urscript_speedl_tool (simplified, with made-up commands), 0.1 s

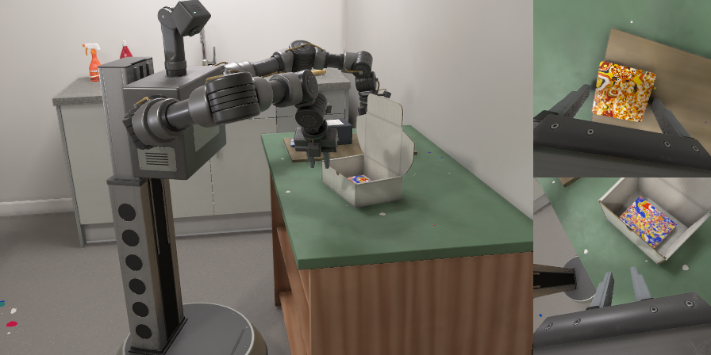R 129 512 1462, 14 86 50, 97 -1 -25, 30. L 404 625 2140, 17 99 2, 12 0 -99, 108. Base. Camera 652, -1 35 94, 100 4 0

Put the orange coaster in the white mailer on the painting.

right: speedl(in_tool([0.000, 0.000, 0.000, 0.00, 0.00, 0.00]), a=5)
right: rq_move(185)
left: speedl(in_tool([0.000, 0.000, 0.000, 0.00, 0.00, 0.00]), a=5)
left: rq_move(65)
set_base([0.000, 0.000, 0.00])
